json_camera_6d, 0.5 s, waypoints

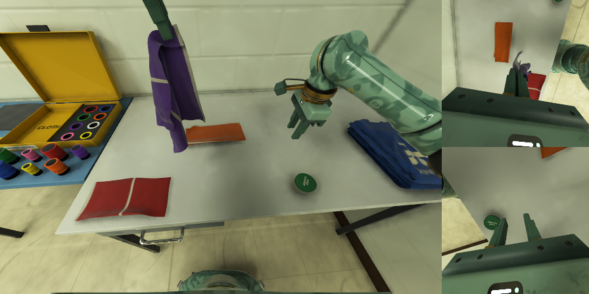R 228 -53 458, 0 58 82, -1 -82 58, 35. L -102 -219 275, 21 49 85, 1 86 -50, 2. Base. Head 0 49. Camera 1300, 0 -66 -75
{"right": {"position": [0.228, -0.053, 0.458], "rotation": [-1.000, 0.010, -0.007, -0.013, -0.815, 0.579], "gripper": 0.035}, "left": {"position": [-0.102, -0.219, 0.275], "rotation": [0.978, -0.113, -0.174, 0.011, 0.865, -0.502], "gripper": 0.002}, "base": [0.000, 0.000, 0.000], "head": [0.000, 0.849]}

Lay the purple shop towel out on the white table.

{"right": {"position": [0.228, -0.053, 0.459], "rotation": [-1.000, 0.010, -0.008, -0.013, -0.815, 0.579], "gripper": 0.035}, "left": {"position": [-0.101, -0.219, 0.275], "rotation": [0.978, -0.114, -0.173, 0.012, 0.864, -0.503], "gripper": 0.000}, "base": [-0.041, -0.026, 0.087], "head": [-0.002, 0.849]}
